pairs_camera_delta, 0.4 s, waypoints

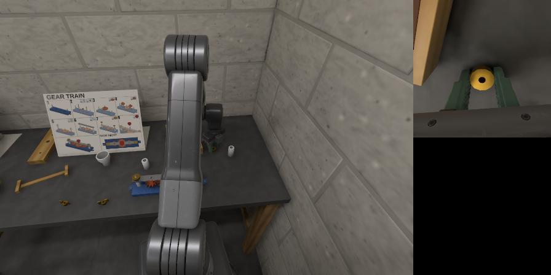R 34 57 948, 0 73 68, 75 -45 48, 28. Base. Camera 705, 0 -73 -69

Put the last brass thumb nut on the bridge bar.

position x=+0 y=-29 z=-27 rotation rx=+0.2 ry=+0.1 rz=+0.1 grip=-28 | base forward=+0 left=+1 turn_left=+0.0
